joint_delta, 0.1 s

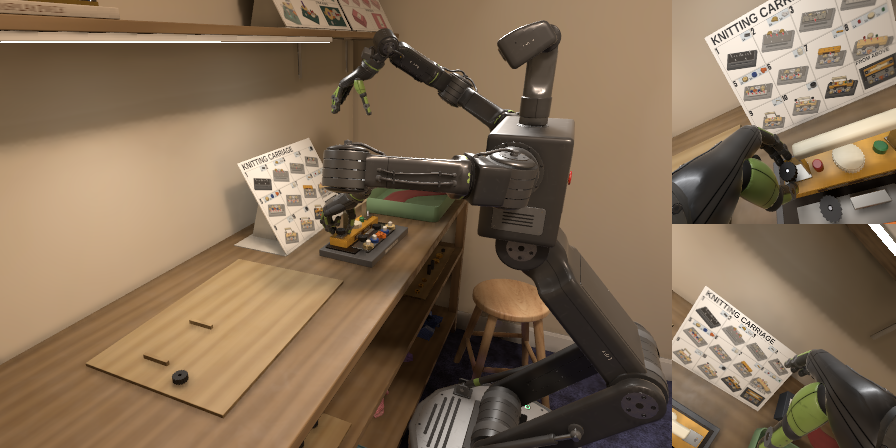R joints 114 35 -77 81 -101 93 -135, 563 -178 384, 0 0 -100, 100 0 0, 96, tips 15 -12 123, 21 106 124, 4 106 125, -13 107 122, -28 104 102. L joints 98 31 -109 114 49 -67 108, 491 53 80, 2 -21 -98, -99 -14 1, 30, tips 15 -25 125, 24 -70 126, 6 -69 125, -10 -41 64, -22 -40 58. Torso joints 365. Base. Camera -41 1133 574, 42 -83 -37, -89 -45 -1

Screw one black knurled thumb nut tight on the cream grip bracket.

R501499500498500501499500t500500500 L484410525462540303723499t500500500i500500499m500500500r500500501l501500501 T499 B500500500
